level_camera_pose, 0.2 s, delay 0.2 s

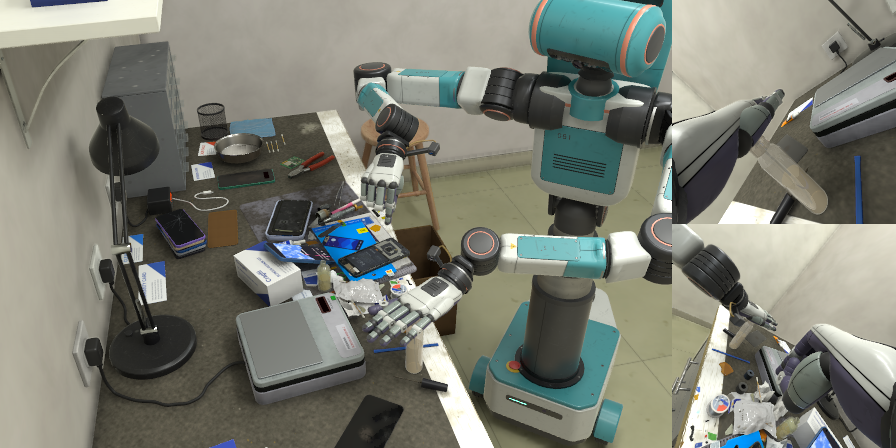R 70 734 1122, -12 90 -41, -25 -43 -87, 0, tips 22 45 80, 18 50 119, 6 36 87, -9 32 78, -19 32 71. L 77 829 866, -38 87 -31, 68 49 55, 26, tips 56 -104 74, 27 -141 91, 4 -149 97, -17 -141 93, -40 -120 81. Camera 909, -3 55 83, 100 5 0
R517683531488590459475457413000t500500500i500500500m500500500r500500500l500500500 L519707466462587469568549555026t500500500i500500500m500500500r500500500l500500500

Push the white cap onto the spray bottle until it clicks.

R517683530t499500500l500501500 L519709466462587469568549555026
